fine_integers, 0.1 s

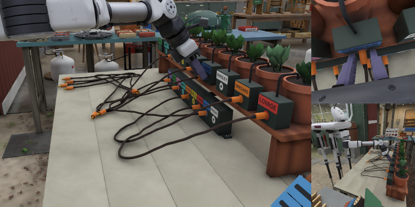R 905 -119 145, 55 -1 -83, -2 -100 0, 26. Base. Camera 545 -943 388, 24 90 -36, 97 -26 0
90545,-11931,14515,29986,-239,9086,2646,0,0,0

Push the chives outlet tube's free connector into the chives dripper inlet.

90236,-11946,14764,30015,-244,9027,2645,-5,2,1
